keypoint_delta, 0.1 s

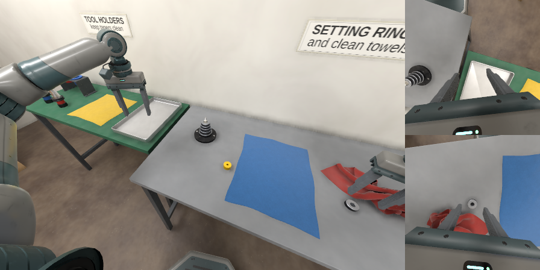R 525 455 197, 0 100 0, -80 0 60, 65. L -284 352 522, 0 100 0, -100 0 -5, 85. Base. Camera 1352, 0 68 73, 100 0 0

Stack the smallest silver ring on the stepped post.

R499519500501500500501500500 L500500500500500500500500500 B500500500
